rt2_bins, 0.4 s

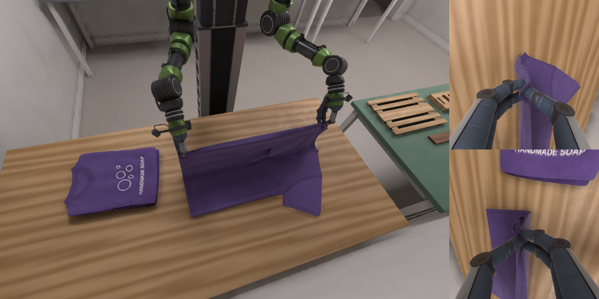R 474 -312 994, 21 0 -98, -97 -11 -21, 0, tips 0 -10 144, 12 5 146, -12 6 146. L 476 315 993, 20 0 -98, 97 -11 20, 0, tips 0 7 144, 12 -7 146, -12 -7 146. Base. Camera 892 -325 1663, -49 22 -84, 29 95 8

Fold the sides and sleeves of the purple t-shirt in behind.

0 109 127 107 128 132 129 255 128 128 128 128 128 128 128 128 128 110 128 107 127 132 128 254 128 128 128 128 128 128 128 128 128 128 128 128
